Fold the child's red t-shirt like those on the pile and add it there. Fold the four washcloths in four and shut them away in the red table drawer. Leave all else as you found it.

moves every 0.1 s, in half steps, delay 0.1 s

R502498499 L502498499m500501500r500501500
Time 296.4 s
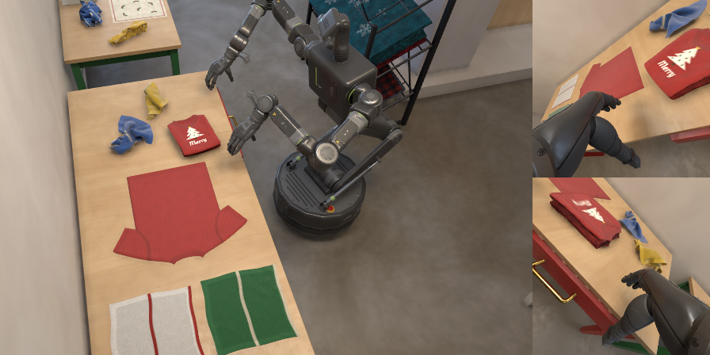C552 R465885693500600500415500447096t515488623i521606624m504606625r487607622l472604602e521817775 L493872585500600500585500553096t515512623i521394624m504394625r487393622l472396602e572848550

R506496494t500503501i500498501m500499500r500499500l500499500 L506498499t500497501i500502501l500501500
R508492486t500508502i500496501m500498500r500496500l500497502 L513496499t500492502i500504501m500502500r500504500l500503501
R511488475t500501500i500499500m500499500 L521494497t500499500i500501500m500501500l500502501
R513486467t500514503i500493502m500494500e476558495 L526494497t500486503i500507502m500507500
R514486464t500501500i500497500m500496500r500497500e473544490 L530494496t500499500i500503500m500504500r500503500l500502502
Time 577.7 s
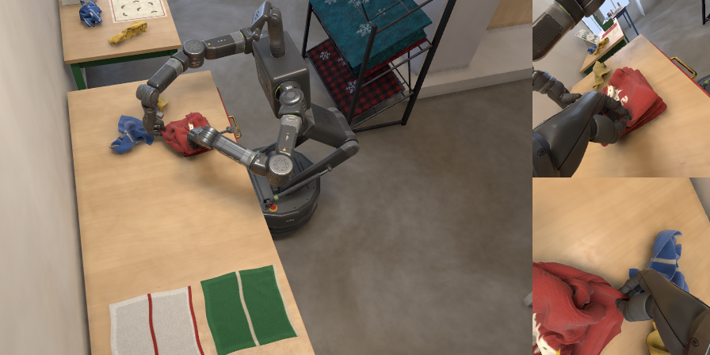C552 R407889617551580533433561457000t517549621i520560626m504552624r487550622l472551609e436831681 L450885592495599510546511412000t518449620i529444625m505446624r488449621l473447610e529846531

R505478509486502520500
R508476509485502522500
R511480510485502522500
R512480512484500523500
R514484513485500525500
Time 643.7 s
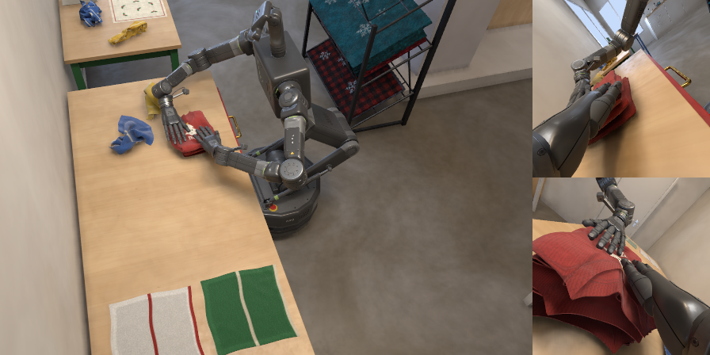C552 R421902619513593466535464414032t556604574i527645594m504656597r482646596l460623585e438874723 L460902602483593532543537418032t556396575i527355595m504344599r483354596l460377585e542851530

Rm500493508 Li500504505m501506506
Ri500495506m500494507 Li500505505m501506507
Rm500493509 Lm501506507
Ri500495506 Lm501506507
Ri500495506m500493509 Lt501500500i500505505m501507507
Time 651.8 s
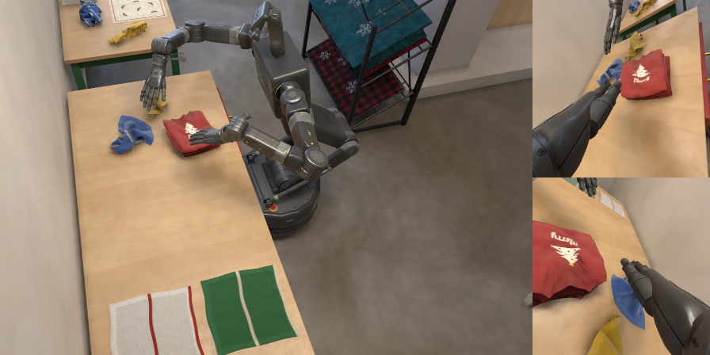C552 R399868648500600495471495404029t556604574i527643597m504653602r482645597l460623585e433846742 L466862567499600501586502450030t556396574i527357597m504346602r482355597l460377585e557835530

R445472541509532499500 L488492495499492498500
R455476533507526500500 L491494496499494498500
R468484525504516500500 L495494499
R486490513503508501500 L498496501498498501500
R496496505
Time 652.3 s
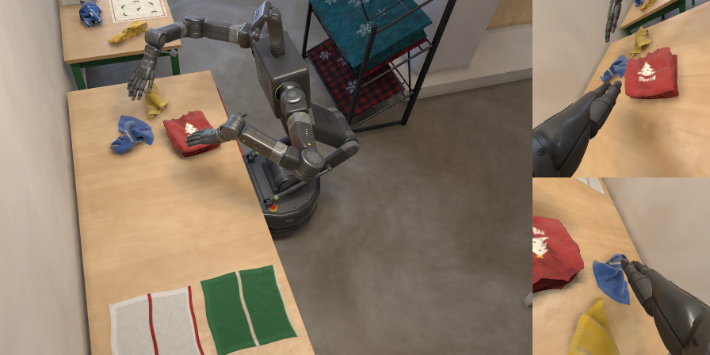C552 R389863655501600500454500411029t556604574i527643597m504653602r482645597l460623585e432841742 L464861566500600500589500453030t556396574i527357597m504346602r482355597l460377585e554835529

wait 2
R501498502
hold
Rt501499500i500500501
Rt516486509i498493508m500496505r500499502
Rt523458526i496480518m500483514r502491509l501498503
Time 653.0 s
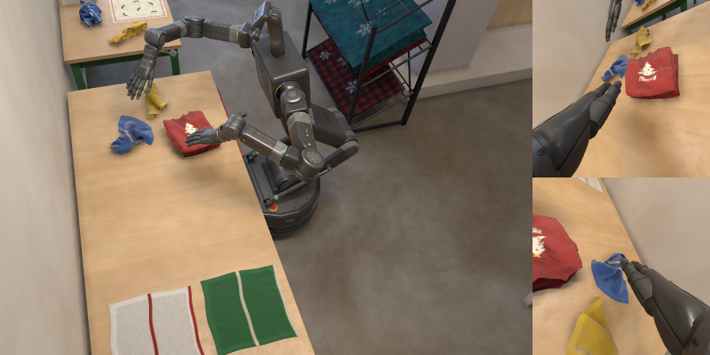C552 R389863655500600500454500411030t556603574i527643597m504653602r482645597l460623585e432841742 L464861566499600500589501454030t556396574i527357597m504346602r482355597l460377585e555835529

Rt506429542i495471522m500473518r503478518l504493509
Rt466412542i496473517m500462517r504476517l509484515
Rt445424525i498482510r503480512l510484514
Ri499490505m500482505r502483508l507490508
Rt476476497m500493501r501487505l503496503
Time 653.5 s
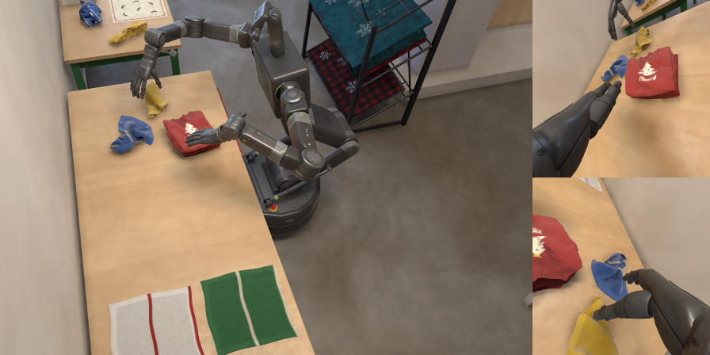C552 R389863655500600500454500411093t534503626i521609623m504611624r487618618l470607600e432841742 L464861566499600500589501454030t556396574i527357597m504346602r482355597l460377585e555835529

Rt489490497
Rt492496498 Lt501501500i500501501
Rl501500500 Lt516514509i498507509m500505505r501501501
Lt523541527i496517517m500518515r502508509l501502503
Lt506571543i495526521m500531519r503516514l504505506
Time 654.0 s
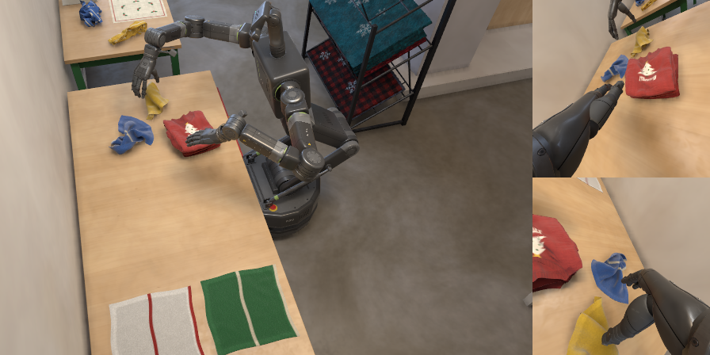C552 R389863655500600500454500411096t515488623i521604625m504607625r487607622l472604602e432841742 L464861566499600500589501454033t565403578i526360601m504349605r483356598l460377585e555835529

Lt466589543i496526517m500532516r504527519l508511512
Lt445577525i498519511m500525510r503522514l510516514
Lt454547507i499512505m500518504r502516508
Lt476523498i500506503r501512505
Lt491509497
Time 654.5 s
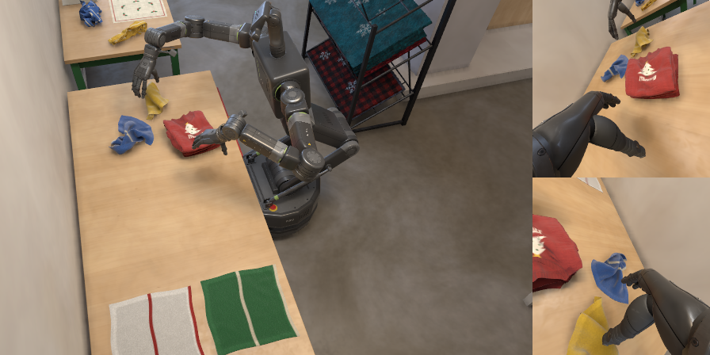C552 R389863655500600500454500411096t515488623i521604625m504607625r487607622l472603603e432841742 L464861566499600500589501454096t522508624i521393623m504393625r487388620l471395602e555835529

Lt493504499l501500500
Lr500502500
hold
hold
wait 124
B506500500
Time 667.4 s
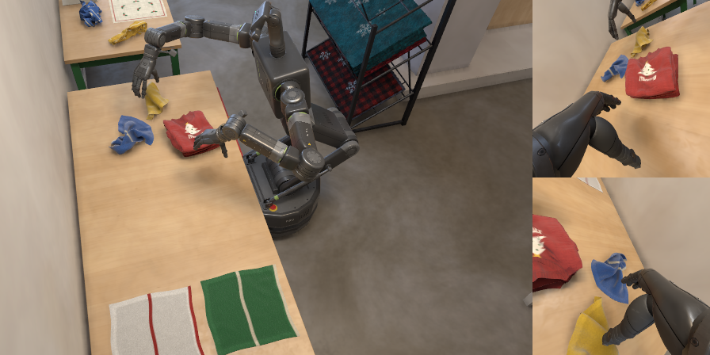C552 R389863655500600500454500411096t515488623i521604625m504607625r487607622l472603603e432841742 L464861566499600500589501454096t515512623i521394624m504394625r487393621l472398604e555835529

B518500499
B532500499
B538500499
L490502499501500497500 B534500499
R501498502 L501498502 B520500499
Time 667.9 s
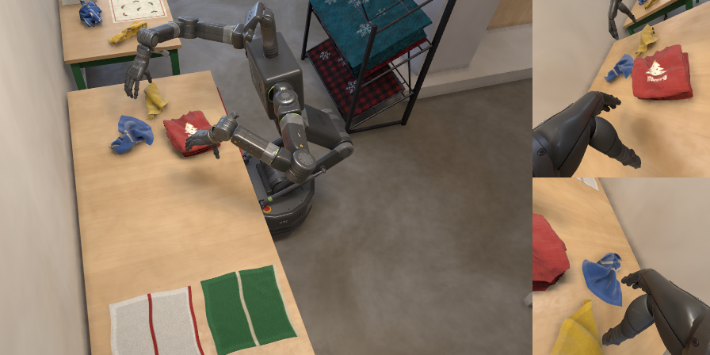C552 R378863652500600500453500412096t515488623i521604625m504607625r487607622l472603603e422841739 L453861563499600500589501454096t515512623i521394624m504394625r487393621l472398604e544835526

hold
hold
hold
hold
hold
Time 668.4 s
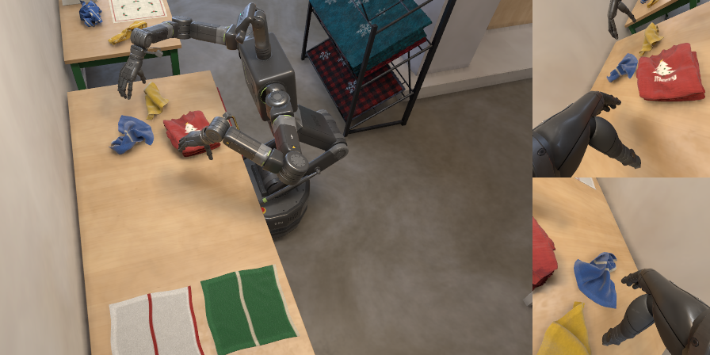C552 R375862652499600500453500412096t515488623i521604625m504607625r487607622l472603603e417841738 L450860562499600500589501454096t515512623i521394624m504394625r487393621l472398604e539835524

hold
hold
hold
hold
hold
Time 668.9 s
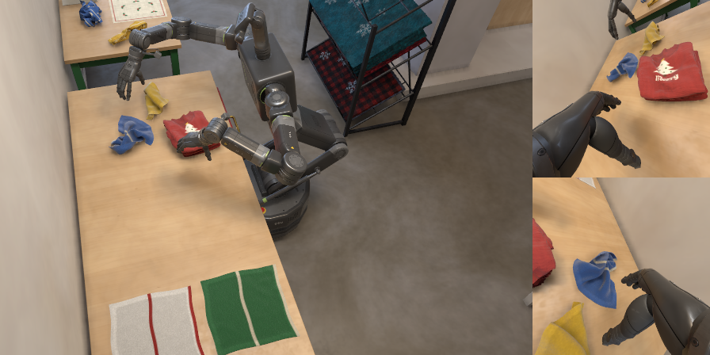C552 R373863651500600500453500412096t515488623i521604625m504607625r487607622l472603603e417841738 L448861562500600500589500453096t515512623i521394624m504394625r487393621l472398604e539835524

hold
hold
hold
hold
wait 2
R498498501500496500500t500502501i500499500m500497500r500497500l500499501 L490498511500504500500t500498501i500502501m500502500r500502500l499499500
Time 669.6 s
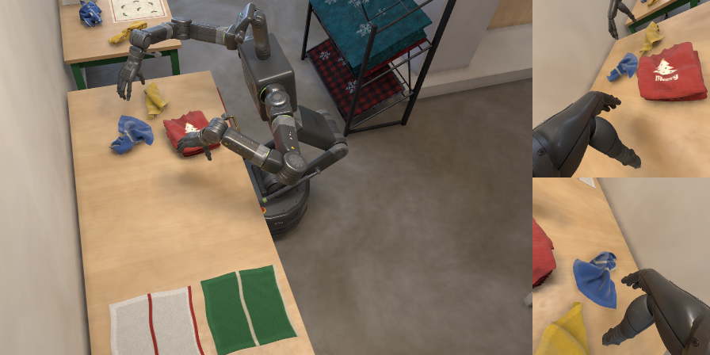C552 R373863651500600500453500412096t515488623i521604625m504607625r487607622l472603603e417841738 L448861562500600500589500453096t515512623i521394624m504394625r487393621l472398604e539835524

R496498498500492500500t500504502i500498501l500498501 L476498523500508500500t500495501i500505501m500503500r500503500l500501501
R491500496500486500500i500498500m500495500r500495500 L457498537500514500500t500493502m500501500r500504500
R488504495500482500500t500506501m500497500r500498500 L446498546500516500500t500485503i499507502m500502501r500506500l500503502
R488504495500480500500i500498500m500499501r500495500l500499501 L440498549500518500500t500496500i500500499m500505500r500504500l500502501
R489504493498480501500t500509502i500496501m500497501r500494500l500495502 L441498550498518501500t500499499i500501498r500505500l500504502
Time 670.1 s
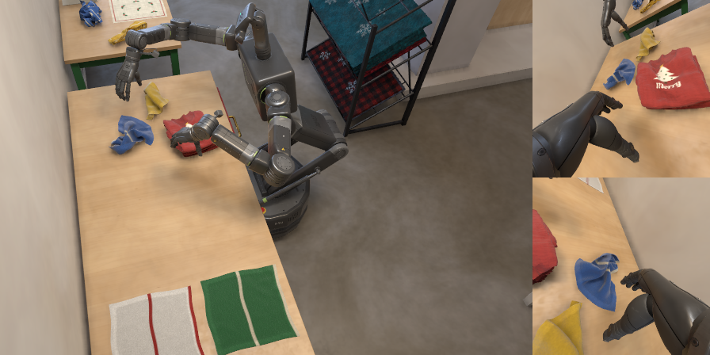C552 R371864650500600500464500407091t515495625i521600625m504602625r487602622l472601604e416842735 L438861570500600501583500444085t515501626i521404627m504398626r487400621l472401605e523838524

R490504494498482501500t500501500i500498500m500497500r500498500l500502499 L445498548498520501500i500502499m500504500r500505500l500503501
R489508493500480500500t500503500i500496500m500493500r500495500l500499500 L445500548498520501500t500499499i500505498m499505500r500505500
R487508494500480500500t500500499m500496500r500495500l500497501 L447500547501520502500i500501499m499505500r500505500l500504502
R487508494500480500500t500504499i500495500m500494500l500492503 L448502546501518502500t500496500i500503500m500507500r500505500l500504501e429502521
R490508494500482500500t500504500r500495500l500495503 L452502544500518500500t500496500i500505500r500505500l500503501e432500523
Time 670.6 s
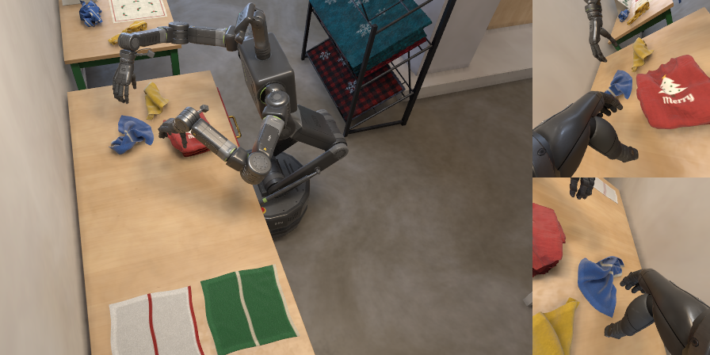C552 R368866648500600500479500402081t515499625i521595626m504596626r487594622l473596606e415843731 L425861580500600500573500432080t515501625i521407625m504405625r488407621l473408608e507839527

R490510494500482500500t500505500i500495500m500494500r500495500l500493503 L452502544500518500500t500493500i500505500m500505500r500505500l500505501e432500526
R489512493500480500500t500504500i500491500m500495500r500495500l500494502 L454502543500520500500t500496500i500504500m500505500r500505500
R487512494500480500500t500506500i500495500m500493500r500495500l500492501 L454502541499520503500t500494500i500505500m500507500r500505500l500506500
R489508493500480500500t500509500i500492500r500495500l500496500 L456502540499520503500i500505500m500505500r500505500
R489510493500482500500t500510500i500497500m500495500r500495500l500496500 L459504540501518502500t500494500i500504500m500505500r500505500l500504500
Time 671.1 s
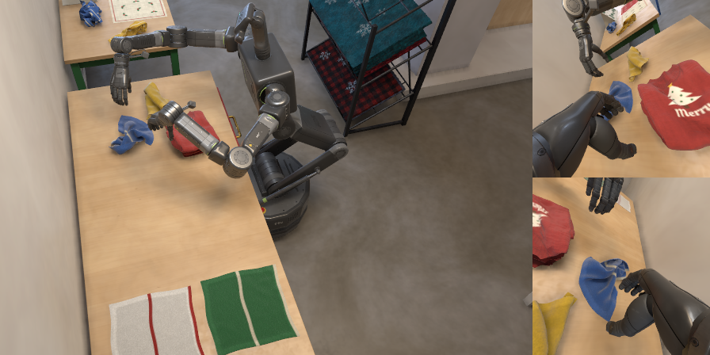C552 R365869646500600500495500400065t515507625i521586626m504587626r487587622l473585610e414843724 L413862590500600500561500421064t515494625i521415625m504414625r488415621l473416609e490840533

R489510493500482500500t500503500i500497500m500495500r500495500l500496500 L460506542500516500500i500505500m500505500r500505500l500503500
R489512493498482501500t500503500i500496500m500495500r500495500l500496500 L461508541500516500500t500496500i500505500m500505500r500505500l500504500
R488514491498482501500t500503500m500495500r500495500l500496500 L460514542501514502500t500496500i500505500m500505500r500505500
R488516491498482501500i500495500m500495500r500495500l500496500 L458522543501512502500t500496500i500505500m500505500r500505500l500504500
R487516489500484500500t500504500i500495500m500495500r500495500 L458530543501512502500t500496500m500505500
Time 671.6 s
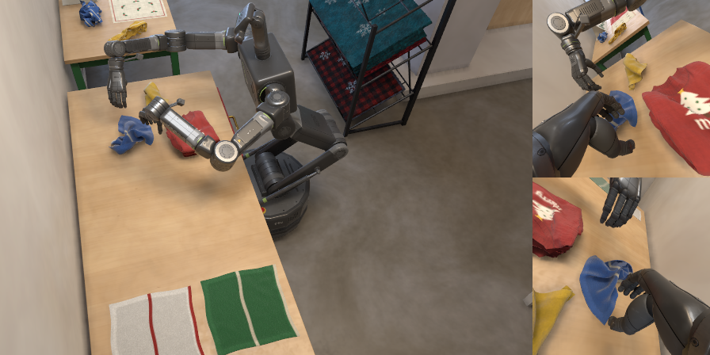C552 R361873644500600500511499401050t515515625i521579626m504579626r488579622l472579609e413843716 L403865600500600501550501413050t515487625i521422625m504421625r488422621l473421609e478841542

R487516489500484500500t500504500i500494500m500494500r500495500l500497500 L461534544501512502500t500496500i500504500m500505500r500504500l500503500
R487520489500484500500t500504500 L462540543501512502500t500495500i500503500l500502500e461512541
R489522493498484501500t500509498i500494499m500497499r500496500l500497500 L465542539501510502500t500495500i500504500m500504500r500503500l500503500
R492522493498484501500t501521495i500488497m500494498 L470542532501510502500t500495500r500502500
R494522494498484501500t500503500i501497500m500497500r500497500l500497500 L477544525501512502500t500493499i500504500r500503500l500503500
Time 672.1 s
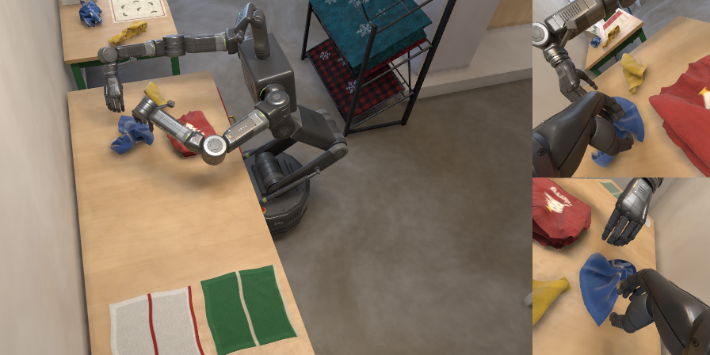C552 R357878641501600499524498403033t515523624i520571625m504572625r488572622l472575609e413841704 L393875610500600501541501409037t515480625i521428625m504428625r488428621l473425609e468844551

R497524495500484500500t500502500i500498500m500498500 L487540517501510502500t501481496i500510498m500505499
R503526498500488500500t499492502i500504501m500500501e522464406 L494538510501508502500t500498500i500502500m500501500
R510528501500492500500e509498464 L498534504t499503501i500498500
R510532506e495526512 L501534502500502500500
R505530509e498526517 L501526502
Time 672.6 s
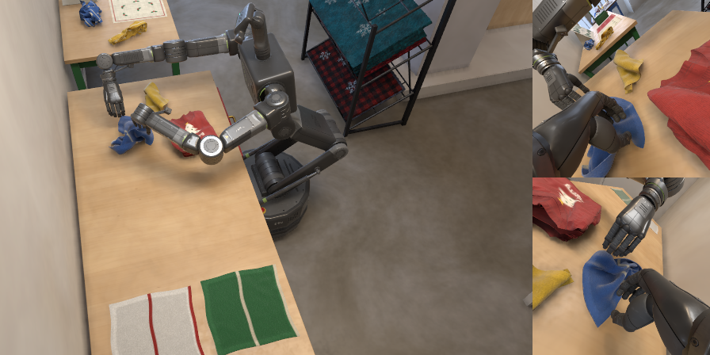C552 R357886640501600498535498406029t515525624i521569625m504569625r488570622l472573609e416837689 L390886613499600502535502406029t515475624i521431625m504431625r488430621l472428609e464851557

R505520504e501510495 L501518502t500501500
R505510501e504500491 L503508501
Re503500494
L503498501
hold
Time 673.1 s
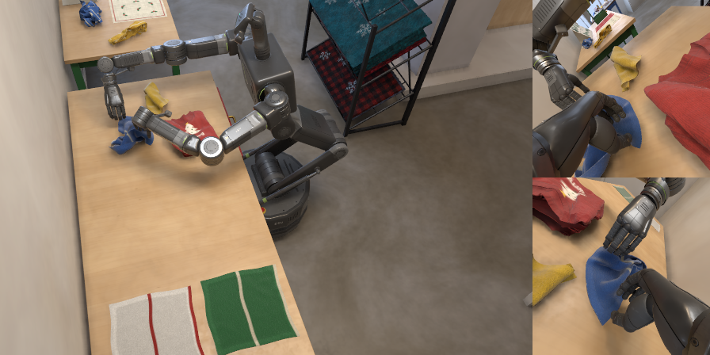C552 R356889640501600498535498406030t515524624i521569625m504569625r488570622l472573609e416838688 L390889614499600502535502406030t515476624i521430625m504430625r488430621l472428609e465852557

R506498503
R504504502500504500500e495512526 L502502499
R502514503500512500500e489524548 L501514497
R499524505500518500500e489532557 L498524497
R499524505500520500500 L496526498
R502520503500516500500 L499520498500498500500
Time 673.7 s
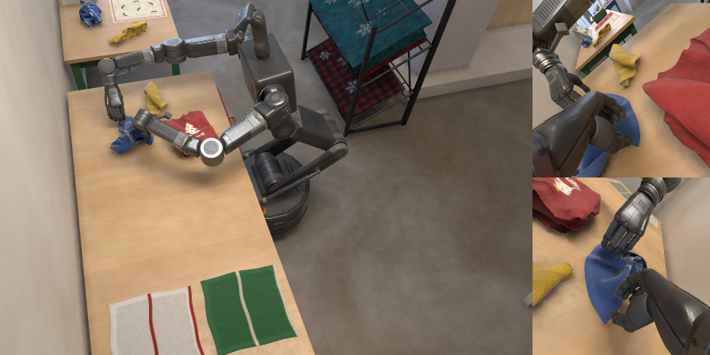C552 R356892641501600498527498404030t515524624i521569625m504569625r488570622l472573609e414843699 L389892613499600502535502406030t515476624i521430625m504430625r488430621l472428609e465854557

L502510499
hold
R503496501
hold
hold
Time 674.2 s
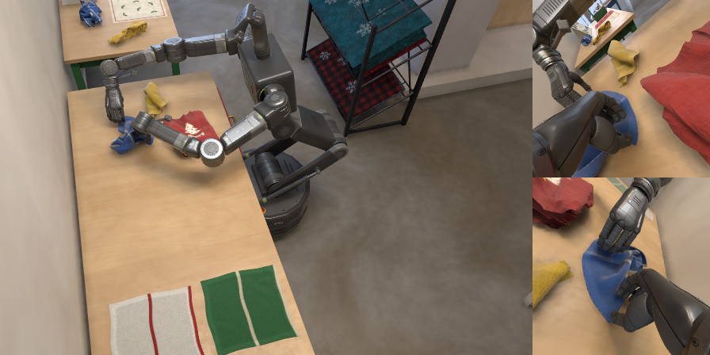C552 R355895641501600498521498402030t515524624i521569625m504569625r488570622l472573609e414845701 L389895613499600502535502407030t515476624i521430625m504430625r488430621l472428609e465855557

R504502500 L500502500
R505506501 L501504502
R505508501 L503508501
R504506502 L503508501
R503508501 L502508499
